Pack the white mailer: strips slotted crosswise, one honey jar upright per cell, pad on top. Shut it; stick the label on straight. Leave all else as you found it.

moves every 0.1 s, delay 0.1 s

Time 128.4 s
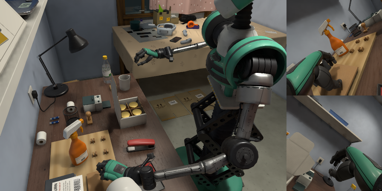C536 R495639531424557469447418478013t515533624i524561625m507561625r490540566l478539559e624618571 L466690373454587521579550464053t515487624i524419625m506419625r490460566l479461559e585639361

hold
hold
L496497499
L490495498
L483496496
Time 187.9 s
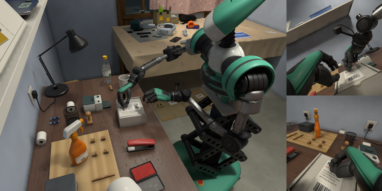C536 R477682478508584446406488467000t515541624i524550625m506549624r490541560l478541555e551643577 L509667473422562506563577514014t515468624i524440625m506439625r490460566l478460559e610678408

L516477467l501501501e514490470
L512484476e511492479
L507490485
hold
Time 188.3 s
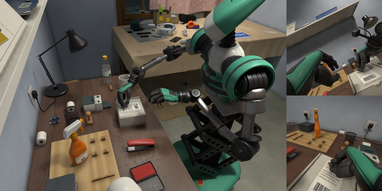C536 R477682478508584446406487467000t515541624i524550625m506549624r490541560l478541555e552643577 L515659460422562506563577514013t515468624i524440625m506439625r490460566l479461560e616674395

hold
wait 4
L499500500
Rm499500500
hold
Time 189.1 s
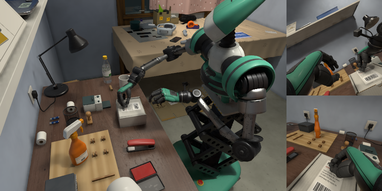C536 R477682478508584446406487467000t515541624i524550625m506549624r490541560l478541555e551643577 L516658459422562506563577514013t515468624i524440625m506439625r490460566l479461560e616674393

hold
R501503501
R507503503
R514503505
R518503505m501498500
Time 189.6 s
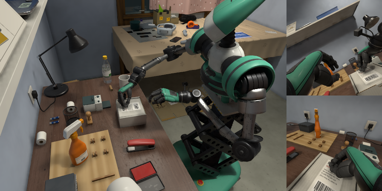C536 R479682479508584446406487467000t515542624i524550625m506550624r490541560l478541555e552643577 L515658459422562506563577514013t515468624i524440625m506439625r490460566l479461560e616674393

R519503504
R519502504m500498500
R520503504
R520503505
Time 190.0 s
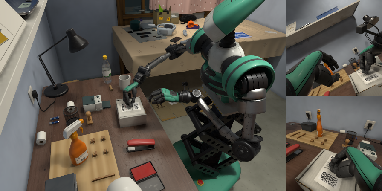C536 R486682481507584446406487467000t515541624i524550625m506551625r490541560l478541555e556642582 L515658459422562506563577514013t515468624i524440625m506439625r490460566l479461560e616674393

R519502505
R519501504
R519501504
R518501504
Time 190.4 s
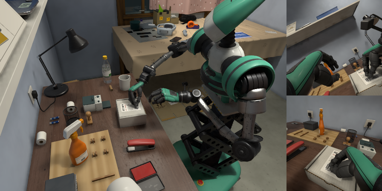C536 R494682482508584446406488467000t515541624i524550625m506550625r490541560l478541555e561640586 L515658459422562506563577514013t515468624i524440625m506439625r490460566l479461560e616674393

R515502504
R510501502
hold
hold
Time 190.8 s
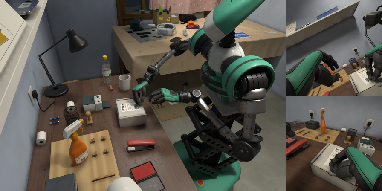C536 R499683484508584446406488467000t515541624i524550625m506550625r490541560l478541555e565638589 L515658459422562506563577514013t515468624i524440625m506439625r490460566l479461560e616674393

hold
R500501500 Lt500501501i500497501
Lt499510502i499486503m499507494
Lt499526503i497471503m499518475
Lt500537500i495463499m499515461
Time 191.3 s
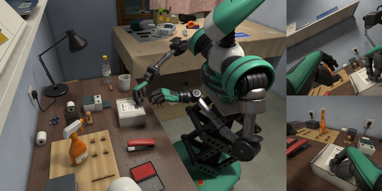C536 R499683484508584446406488467000t515541624i524550625m506550625r490541560l478541555e565638589 L515658459422562506563577514021t515473626i524430628m506444621r490460566l479461560e616674393

Lt501534496i496470495m501507461
Li494484495m501501478
Lm501501491
Lm500500495
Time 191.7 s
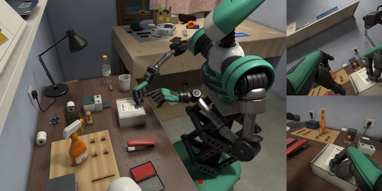C536 R499683484508584446406488467000t515541624i524550625m506550625r490541560l478541555e565638589 L515658459422562506563577514068t515511623i517399625m506457578r490460566l479461560e616674393

hold
hold
R500490501t500502499i500499500m500500499 L492496495498501498500t500490501i500504500
R500480504t500493500i501508501m501509501r500500502l500499501 L483492490495503496500t500484502i500509500
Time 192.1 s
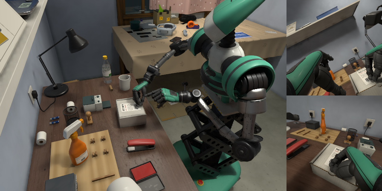C536 R499682484508584446406488467000t515541624i524550625m506550625r490541560l478541555e565638589 L515658459422563506563577513069t515512623i516399625m506456574r490460566l479461560e616674393

R498472517501502503500t500482501i500519501m501519501r500498503l501498503 L472487484492505493500t500483501i500509500
R498471532502503505500t500479501i500522500m500523501r500498504l500499504 L465483479489506492500t500486500e458490483
R498471544502504507500l501499503 L460479476488506491500t499490500i499507499e450484479
R497473548502505508500i500508499r500500502l500500502 L458478474487507490500i499509499e449478479
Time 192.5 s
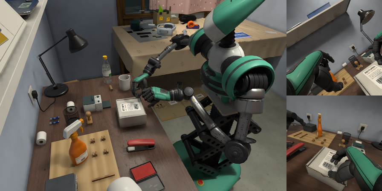C536 R498671493502585448406484470031t515524625i524570626m507570626r490539564l479539558e567629594 L503653452429571502571571499044t515492624i516410626m506456574r490460566l479461560e605672389

R498476548503504508500 L457478474487507490500t500497500i500502500e451473480
R498478544503503507500r500501501 L458478474487507490500t501491499i501505500m500500498r500500498l500499498
R499483534502503506500 L457479474487507490500t500501500i500502500m501500500r499500500l500499500
R499489524501503504500 L457479474487508490500t500497500i500509500m500500499r500500499l500500499
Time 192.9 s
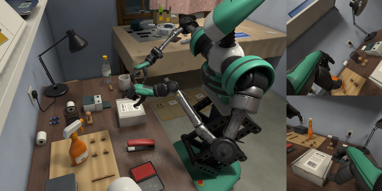C536 R497661513489587452407474475040t515520625i524574625m506575626r490540566l479539560e578601601 L485644441440580494579557478033t515485624i515417625m506456573r490460565l479461559e584661381

R500495513 L457479474487507489500t500503500i500501500m500500501r500500501l500500501
L457479475487507490500i500499500
R500500500 L457480476487507490500t500502500
L457481475487508490500
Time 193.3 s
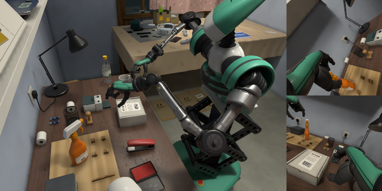C536 R496659518486587452407472477040t515519625i524574625m506575626r490540566l479539560e582594601 L467636429452586483583539460034t515487624i515420625m506456574r490460566l479461559e567647378

L457481475487508490500
L457481475487507490500
L456482476487507491500
L457486476487507491500
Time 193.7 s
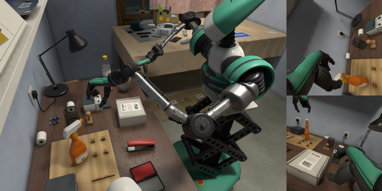C536 R496659518486587452407472477040t515519625i524574625m506575626r490540566l479539560e582594601 L449628418462588471582517445035t515487624i515419625m506456574r490460566l479461560e553630383

L464501476489505493500
L471516477493503496500
L481523482
L489520488498500500500
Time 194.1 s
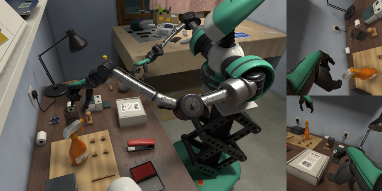C536 R496659518486587452407472477040t515519625i524574625m506575626r490540566l479539560e582594601 L434629408468587462579502439035t515487624i515419625m506456574r490460566l479461560e544616393

L496513494
L499506499
hold
hold
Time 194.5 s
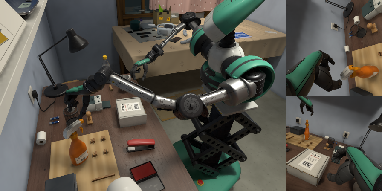C536 R496659518486587452407472477040t515519625i524574625m506575626r490540566l479539560e582594601 L433633406468586461579501439035t515487624i515419625m506456574r490460566l479461560e543617394

L498507497t500497500i500503500
L496515494t500496500
L494522492t500491500i500508500m500500498r500500498l500500499
L492524491t500499500i500501500m500501500r500500501l500501500
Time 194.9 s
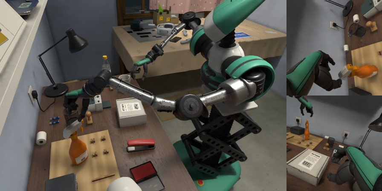C536 R496659518486587452407472477040t515519625i524574625m506575626r490540566l479539560e582594601 L431637405468586461579501439031t515484624i515422625m506456574r490460566l479461560e544618395

L492524491t500495499i500506499m500500499r500500499l500500499
L494521492500501500500t500503500i500498500m500500501r500500501l500500501
L495517493
L495513495
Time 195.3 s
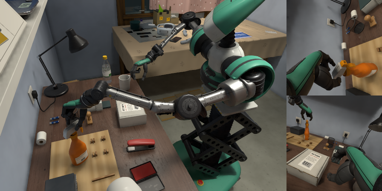C536 R496659518486587452407472477040t515519625i524574625m506575626r490540566l479539560e582594601 L428647401468587461579501438026t515482624i515425625m506456574r490460566l478461559e543619397

L497507497
hold
hold
hold
hold
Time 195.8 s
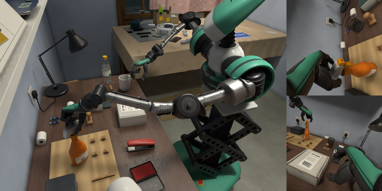C536 R496659518486587452407472477040t515519625i524574625m506575626r490540566l479539560e582594601 L427650400468586461578501438029t515484624i515423625m506456574r490460566l478461560e543619398

hold
L501499500
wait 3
Lt500495500i500505500
L500499500
Lt500495500i500505500
